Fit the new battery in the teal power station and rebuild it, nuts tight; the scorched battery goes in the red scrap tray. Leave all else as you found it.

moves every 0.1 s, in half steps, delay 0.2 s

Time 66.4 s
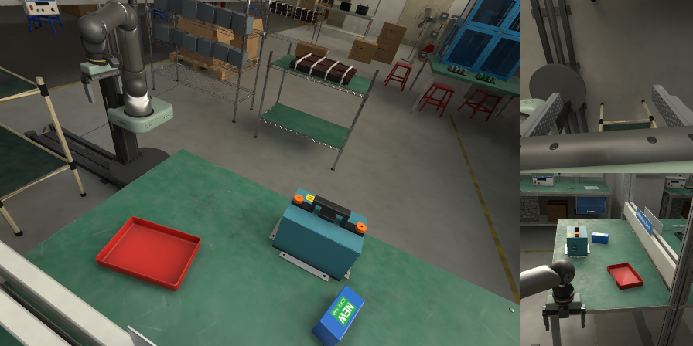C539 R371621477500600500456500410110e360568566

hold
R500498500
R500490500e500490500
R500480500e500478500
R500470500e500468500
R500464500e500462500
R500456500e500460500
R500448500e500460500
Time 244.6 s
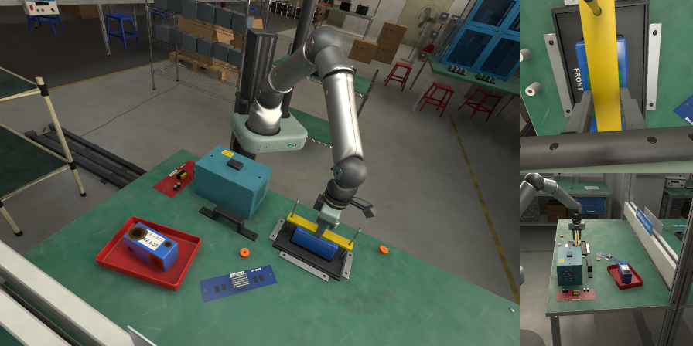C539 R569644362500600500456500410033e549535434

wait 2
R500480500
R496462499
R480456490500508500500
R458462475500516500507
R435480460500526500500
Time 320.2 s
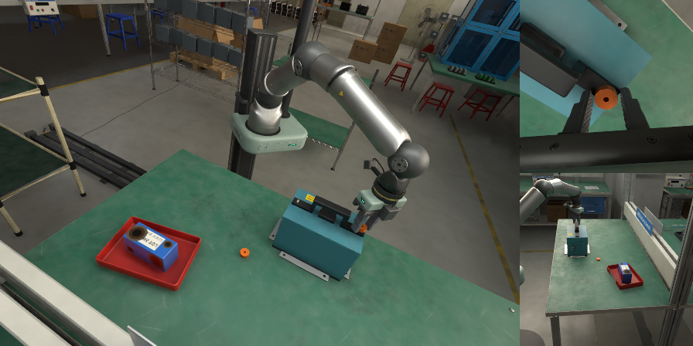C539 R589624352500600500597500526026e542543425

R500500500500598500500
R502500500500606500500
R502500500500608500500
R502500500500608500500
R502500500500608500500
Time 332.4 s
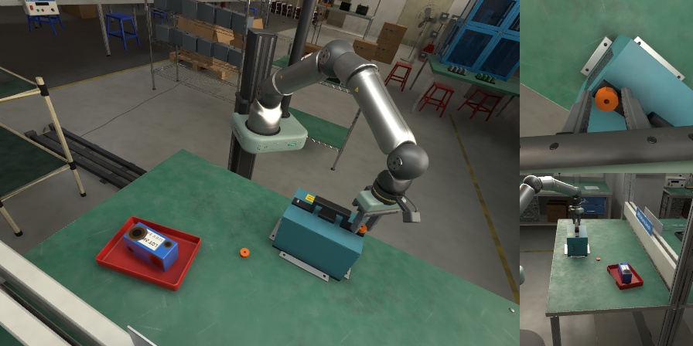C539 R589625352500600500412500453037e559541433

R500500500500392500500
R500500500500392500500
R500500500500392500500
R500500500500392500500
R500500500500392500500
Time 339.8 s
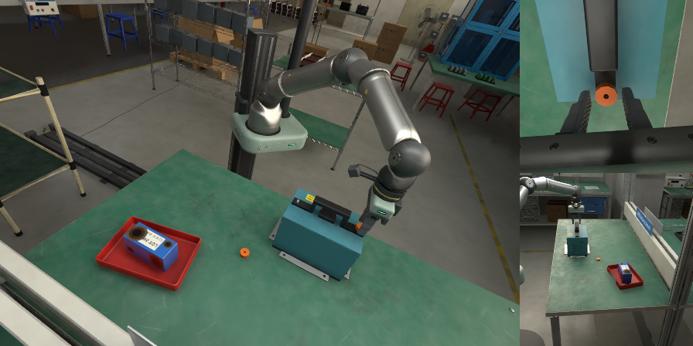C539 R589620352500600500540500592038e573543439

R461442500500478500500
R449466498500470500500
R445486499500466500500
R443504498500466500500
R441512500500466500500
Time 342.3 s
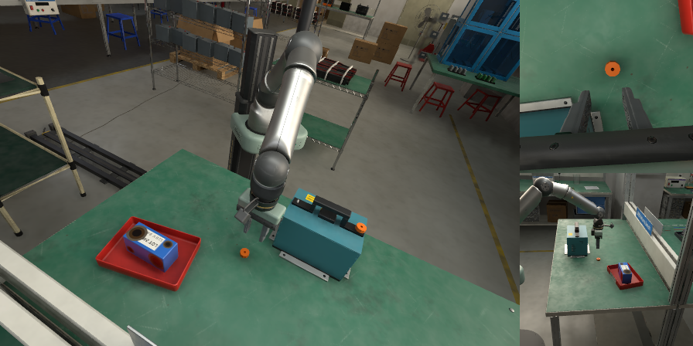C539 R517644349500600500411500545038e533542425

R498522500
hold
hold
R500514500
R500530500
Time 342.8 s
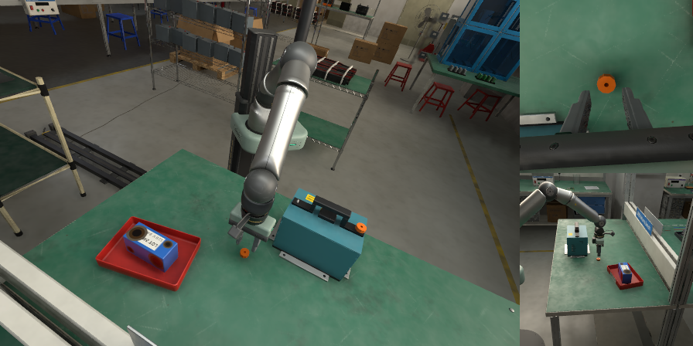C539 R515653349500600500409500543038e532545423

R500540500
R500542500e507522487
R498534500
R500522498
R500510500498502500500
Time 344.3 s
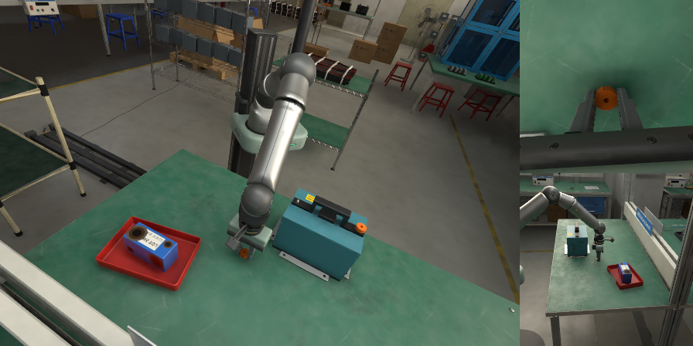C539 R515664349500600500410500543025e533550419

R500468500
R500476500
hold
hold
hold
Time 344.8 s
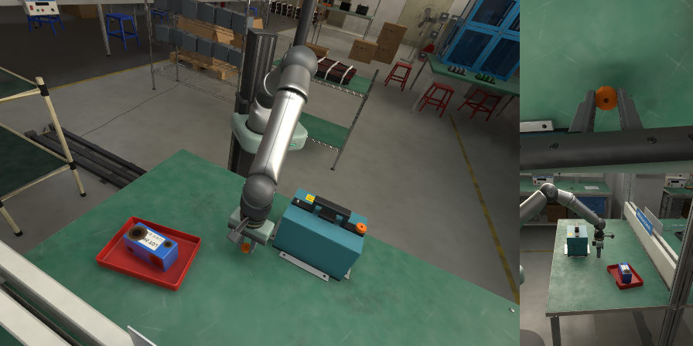C539 R515656349500600500410500543025e533546422

hold
R500484500
R500464500
R504440503
R509424506
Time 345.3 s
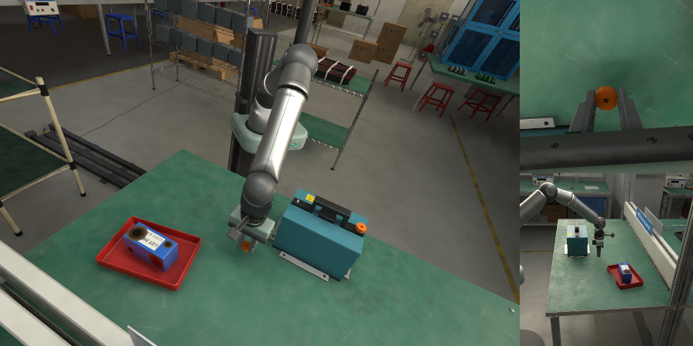C539 R515652349500600500410500543025e533544423

R521414515
R534414523
R547420530
R554428536
R559434541
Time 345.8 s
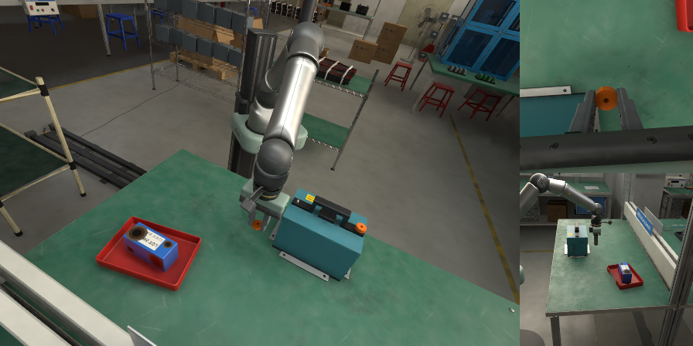C539 R522630354500600499410501543025e537531434

R562440544
R568446545
R568450545
R563462542
R552478535
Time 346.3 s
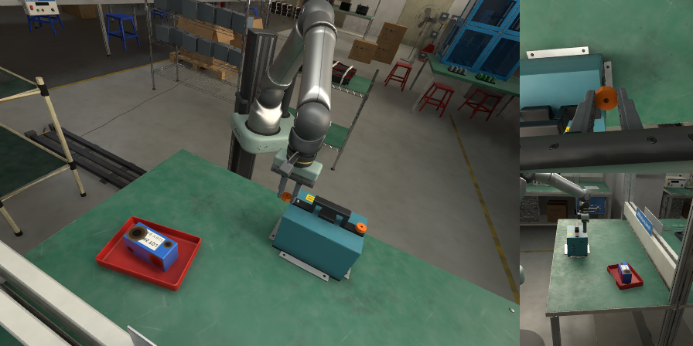C539 R540613367500600499410500543025e542520450

R534498522
R516512512
R505510503500502500500
hold
hold
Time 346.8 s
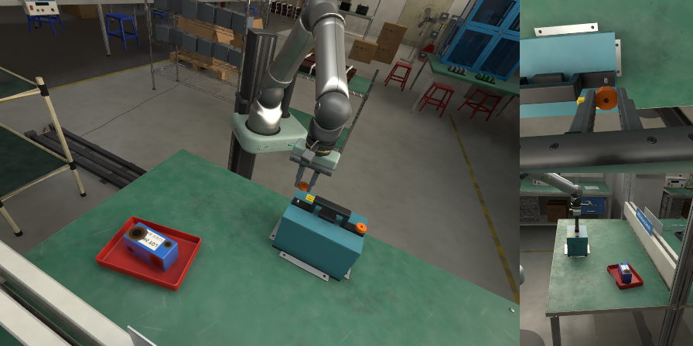C539 R548612372500600500410500544025e544517455

hold
R498512500
R498524500
R500536498
R500540498
R500532498
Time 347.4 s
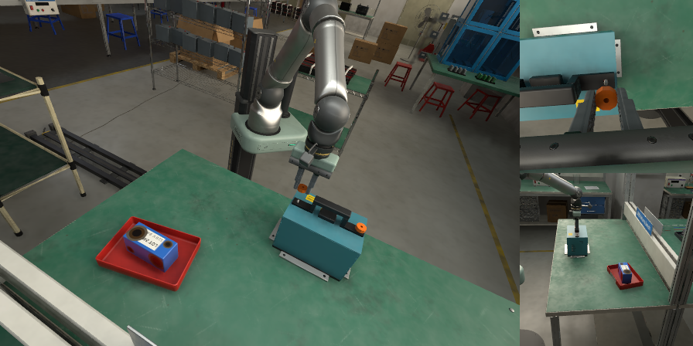C539 R548616372500600500410500544025e545518453

R500522500
R500516502
R500512500
R500506500
hold
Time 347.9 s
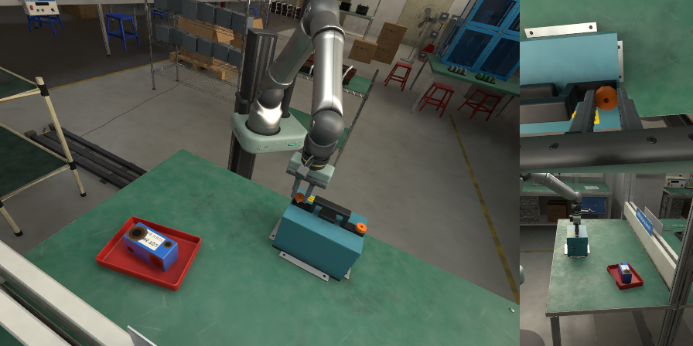C539 R548623372500600500410500544025e546520451

hold
R500500500500520500500
R500500500500544500500
R500500500500568502500
R500500500500588502500
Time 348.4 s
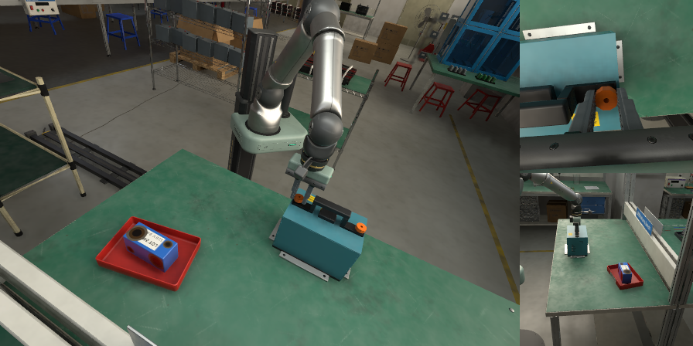C539 R548624372500600500413500550025e546520451

R500500500500596502500
R500500500500596502500
R500500500500596502500e535510501
R500500500500598502500
R500500500500598502500
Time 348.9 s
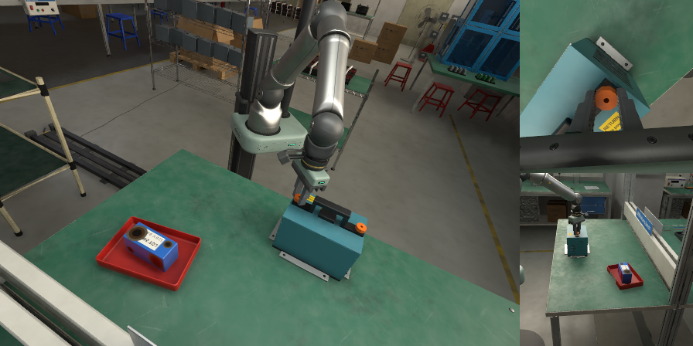C539 R548624372500600500476500597025e552522452

R500500500500596500500
R500500500500596500500
R500500500500598500500
R500500500500598500500
R500500500500594500500
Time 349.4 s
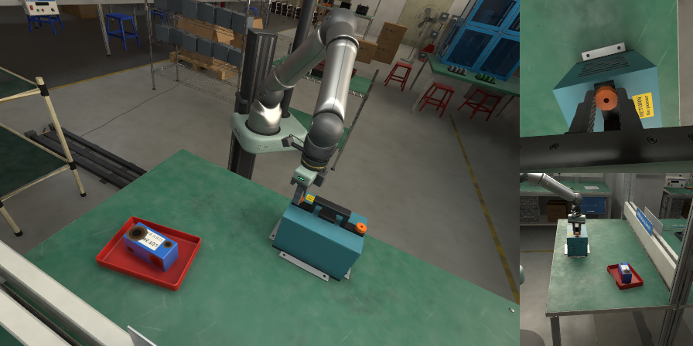C539 R548624372500600500571500570025e563525452

R500500500500576500500
R500500500500554500511
R500500500500528500500
R500500500500508500500
hold
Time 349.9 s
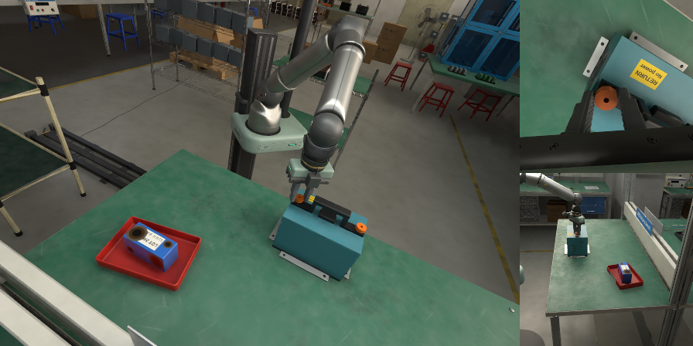C539 R548623372500600500600500509036e568528452

hold
R498500500500476500500
R500500500500450500500
R500500500500424500500
R500500500500402500500
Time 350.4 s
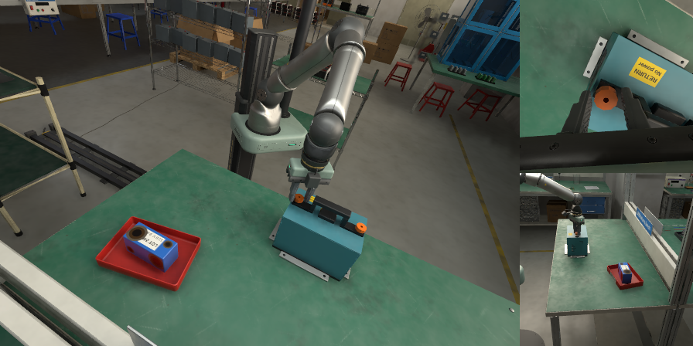C539 R548624372500600500598500518036e566528452

R500500500500394500500
R500500500500392500500
R500500500500392500500
R500500500500392498500
R500500500500392498500
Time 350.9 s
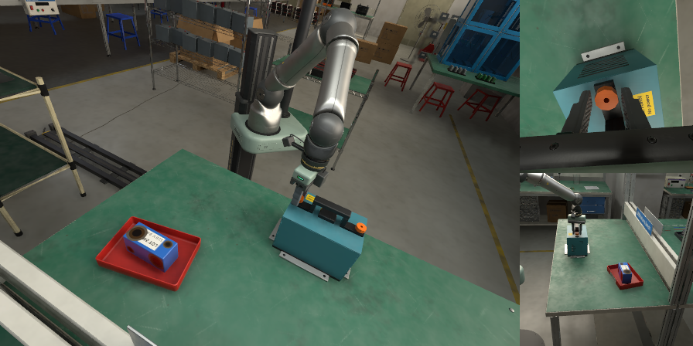C539 R548624372500600500542500591036e557523452

R498498500500392500500
R500500500500392500500e478494499
R502500500500392500500
R500500500500392500500
R498500500500392500500
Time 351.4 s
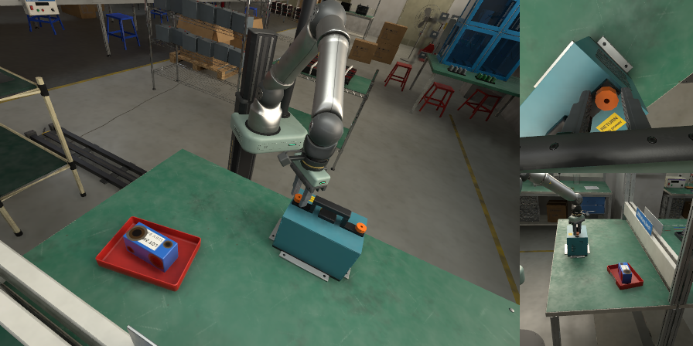C539 R548624372500600500451500587036e550521451

R500500500500392500500
R500500500500392500500
R500500500500392500500
R500500500500392500500
R500500500500392500500
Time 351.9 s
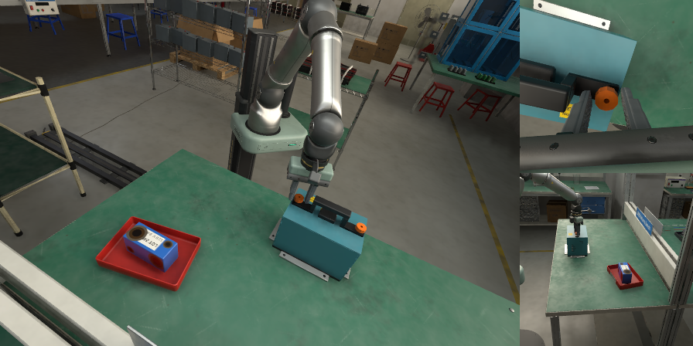C539 R548624372500600500400500490036e541520450

R500500500500392500500
R500500500500392500500
R500500500500394500500
R500500500500392500500
R500500500500392500500
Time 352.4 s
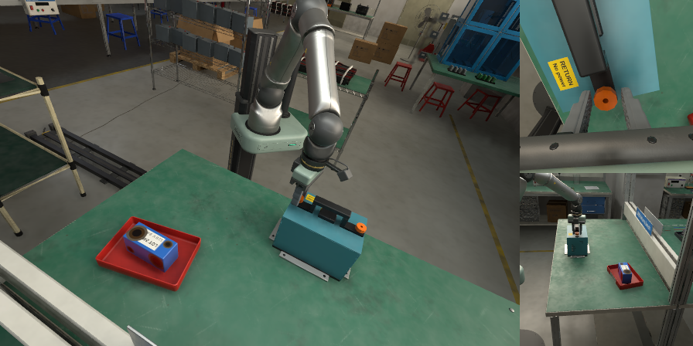C539 R548624372500600500459500409036e534519449

R500500500500392500500
R500500500500392500500
R500500500500392500500
R500500500500392500500
R500500500500392500500
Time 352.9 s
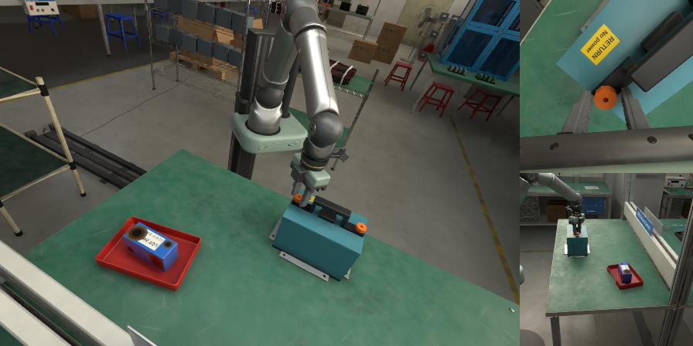C539 R548624372500600500558500418036e527520448

R500500500500396500500
R500500500500416500500
R500500500500444500464
R500500500500492500500
R500500500500538500500
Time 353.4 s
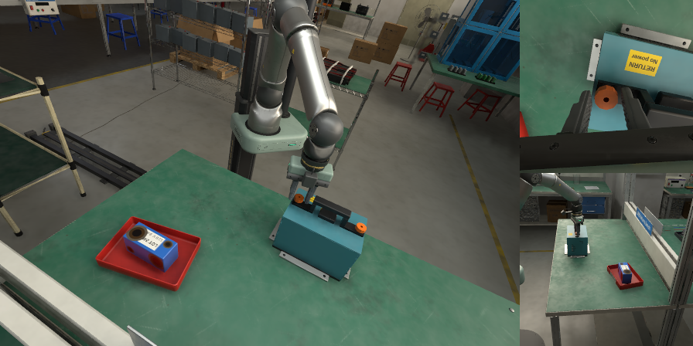C539 R548624372500600500600500491036e522521446

R500500500500574500500
R500500500500598500500e531494507
R500500500500608500500
R500500500500608500500
R500500500500608500500
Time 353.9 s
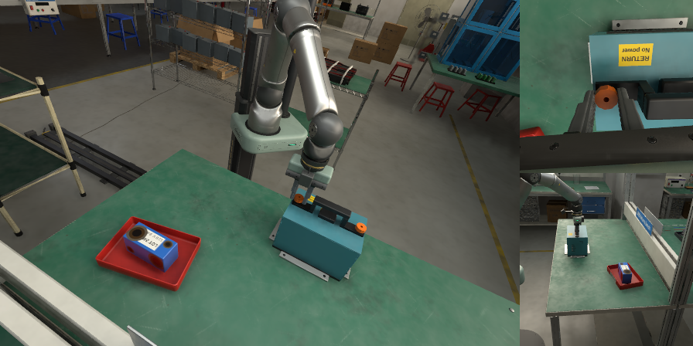C539 R548624372500600500582500443026e527520448

R500500500500608500500
R500500498500608500500
R500502498500608500500
R500502498500608500500
R500502498500608500500
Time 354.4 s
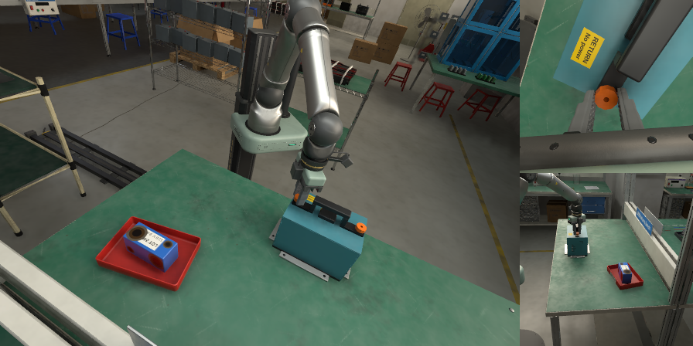C539 R548624372500600500491500400026e533519449

R500502498500608500500
R500502498500608500500
R500502498500608500500
R500502498500608500500
R501502496500608500500
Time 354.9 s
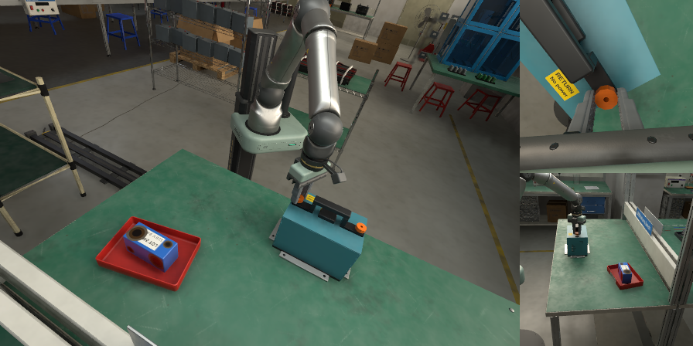C539 R548624372500600500414500448026e539519450

R500502498500610500500
R498502498500610500500
R498502498500608500500
R498502498500608500500
R498502498500608500500e536510502
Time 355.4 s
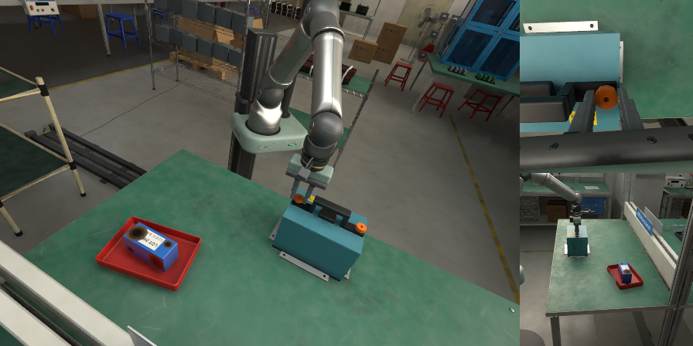C539 R548624372500600500418500558026e547521451

R498502498500608500500
R498502498500608502500
R498502498500608502500
R498502500500608500500
R498502500500608500500
